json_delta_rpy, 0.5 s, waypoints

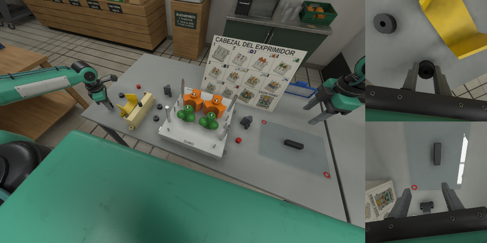R 541 -346 1000, -1 0 -100, -100 -9 1, 59. L 419 545 853, 0 0 -100, -76 -65 0, 28. Base. Camera 120 23 1387, 51 17 -84, 32 -95 0

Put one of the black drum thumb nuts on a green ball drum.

{"right": {"position": {"x": -0.5, "y": -0.1, "z": 0.3}, "rotation": {"roll": 0.1, "pitch": 0.0, "yaw": 0.1}}, "left": {"position": {"x": 6.0, "y": -53.1, "z": 91.1}, "rotation": {"roll": -0.1, "pitch": -0.2, "yaw": 13.0}, "grip": 0.00}, "base": {"forward": -0.2, "left": 0.0, "turn_left": 0.0}}
